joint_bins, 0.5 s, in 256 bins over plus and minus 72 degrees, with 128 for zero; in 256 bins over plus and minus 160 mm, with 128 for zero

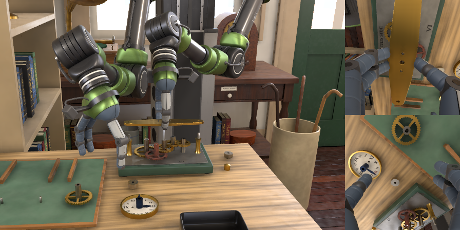R joints 34 18 102 36 -99 128, 532 -446 102, 0 0 -100, -85 -52 0, 94, tips 0 -56 146, 12 55 146, -12 55 146. L joints -60 31 87 -27 -89 -140, 420 -267 124, -3 0 -100, 97 -24 -3, 32, tips 0 24 145, 12 -25 147, -12 -25 147. Torso joints 642. Base. Camera 1266 -558 441, -89 33 -32, 34 94 2

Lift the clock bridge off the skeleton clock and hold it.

118 122 153 126 114 143 112 128 144 128 128 110 128 128 110 128 137 110 162 138 119 105 35 128 128 128 128 128 128 128 128 128 128 128 128 128
